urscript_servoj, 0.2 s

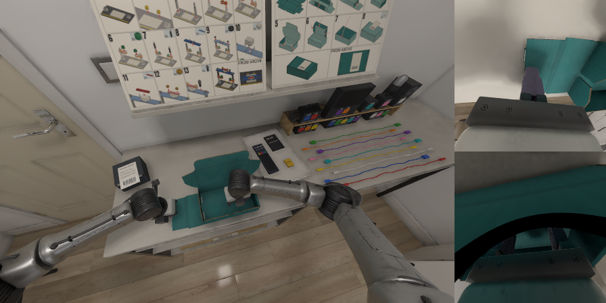R joints 48 32 -72 109 55 -95 69, 435 -109 15, 0 0 -100, 1 -100 0, 59. L joints 63 46 -88 115 63 -72 67, 443 162 33, 9 -15 -98, -7 -99 15, 0. Torso joints 391. Base. Head -14 54. Camera 231 -18 671, 57 -14 -81, -24 -97 0
servoj([0.8463, 0.5522, -1.2502, 1.8999, 0.9670, -1.6625, 1.2106]) # right
rq_move(94) # right
servoj([1.0959, 0.7999, -1.5364, 2.0043, 1.1018, -1.2606, 1.1753]) # left
rq_move(255) # left
set_torso([0.391])
set_base([0.000, 0.000, 0.0000])
set_head([-0.2429, 0.9439])

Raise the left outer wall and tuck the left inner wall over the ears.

servoj([0.8341, 0.5529, -1.2595, 1.8871, 0.9499, -1.6425, 1.2034]) # right
servoj([1.1345, 0.7913, -1.5652, 1.9843, 1.1592, -1.4023, 1.1712]) # left
set_torso([0.390])
set_base([0.000, 0.000, 0.0002])
